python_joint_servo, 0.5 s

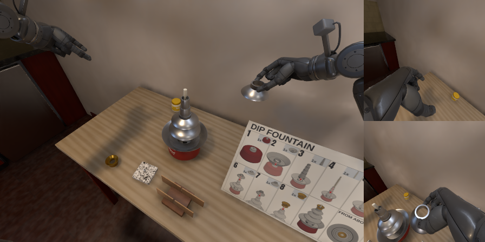R joints 62 36 -31 95 69 -77 51, 558 -132 383, -3 66 -75, 100 4 0, 22, tips 15 21 124, 15 72 125, 6 45 63, -10 43 56, -22 42 51. L joints 105 78 -84 95 -101 61 -103, 539 436 443, 43 -51 -74, -73 -68 4, 49, tips 15 -2 124, 15 -90 126, 6 -44 74, -10 -40 66, -21 -39 60. Torso joints 387. Base. Head 11 45. Camera 72 17 662, 70 14 -70, 20 -98 0
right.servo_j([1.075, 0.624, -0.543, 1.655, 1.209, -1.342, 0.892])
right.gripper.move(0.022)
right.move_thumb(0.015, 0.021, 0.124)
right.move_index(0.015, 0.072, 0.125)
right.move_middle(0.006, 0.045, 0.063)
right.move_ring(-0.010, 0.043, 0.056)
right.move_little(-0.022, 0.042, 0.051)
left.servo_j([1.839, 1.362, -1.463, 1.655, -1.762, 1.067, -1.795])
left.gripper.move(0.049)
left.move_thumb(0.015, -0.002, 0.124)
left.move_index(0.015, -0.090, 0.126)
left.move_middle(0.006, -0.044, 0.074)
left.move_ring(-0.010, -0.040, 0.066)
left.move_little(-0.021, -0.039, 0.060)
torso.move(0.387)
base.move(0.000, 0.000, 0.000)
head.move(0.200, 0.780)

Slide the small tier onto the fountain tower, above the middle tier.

right.servo_j([1.200, 0.397, -0.668, 1.650, 1.043, -1.388, 1.103])
right.gripper.move(0.007)
right.move_thumb(0.016, 0.032, 0.122)
right.move_index(0.017, 0.062, 0.123)
left.servo_j([1.839, 1.362, -1.462, 1.656, -1.763, 1.067, -1.794])
left.move_thumb(0.015, -0.003, 0.124)
left.move_middle(0.007, -0.044, 0.074)
